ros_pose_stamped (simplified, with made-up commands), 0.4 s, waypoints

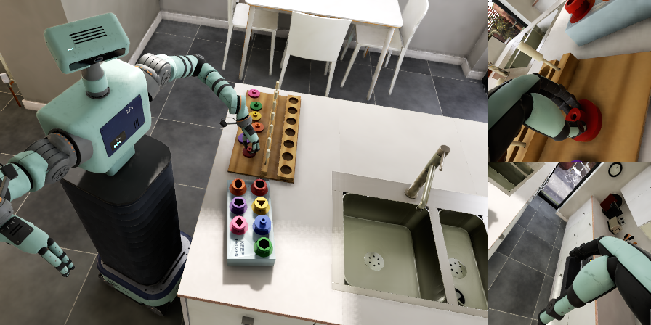R 313 -465 503, 0 0 -100, 100 0 0, 81, tips 13 -10 103, 18 89 104, 3 90 105. L 371 354 35, 0 0 -100, -97 26 0, 17, tips 13 -23 105, 20 -52 105, 5 -53 105. Base. Camera 728 -578 1160, -24 59 -77, 89 46 8
right_pose: {position: {x: 0.3127, y: -0.4651, z: 0.5030}, orientation: {x: 0.707, y: 0.708, z: 0.002, w: 0.001}}
right_gripper: {position: 0.0806}
right_thumb: {thumb_x: 0.0126, thumb_y: -0.0103, thumb_z: 0.1033}
right_index: {index_x: 0.0178, index_y: 0.0890, index_z: 0.1043}
right_middle: {middle_x: 0.0034, middle_y: 0.0896, middle_z: 0.1053}
left_pose: {position: {x: 0.3708, y: 0.3542, z: 0.0348}, orientation: {x: -0.610, y: 0.793, z: 0.000, w: 0.001}}
left_gripper: {position: 0.0169}
left_thumb: {thumb_x: 0.0129, thumb_y: -0.0230, thumb_z: 0.1045}
left_index: {index_x: 0.0205, index_y: -0.0517, index_z: 0.1055}
left_middle: {middle_x: 0.0053, middle_y: -0.0532, middle_z: 0.1055}
base: {forward: 0.0000, left: 0.0000, turn_left: 0.000}

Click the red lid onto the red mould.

right_pose: {position: {x: 0.3132, y: -0.4652, z: 0.5030}, orientation: {x: 0.707, y: 0.707, z: 0.000, w: -0.001}}
left_pose: {position: {x: 0.3708, y: 0.3542, z: 0.0347}, orientation: {x: -0.609, y: 0.793, z: -0.001, w: 0.001}}
left_gripper: {position: 0.0004}
left_thumb: {thumb_x: 0.0137, thumb_y: -0.0326, thumb_z: 0.1025}
left_index: {index_x: 0.0203, index_y: -0.0490, index_z: 0.1053}
left_middle: {middle_x: 0.0056, middle_y: -0.0498, middle_z: 0.1043}
base: {forward: 0.0003, left: 0.0000, turn_left: 0.000}
